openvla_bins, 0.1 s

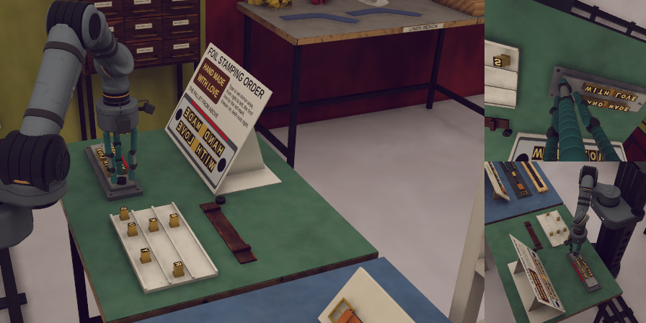R -305 32 1661, -2 89 46, -99 -9 12, 36. Base. Camera 853, 2 -88 -47

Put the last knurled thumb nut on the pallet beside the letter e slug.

136 125 125 129 106 116 71 128 128 128
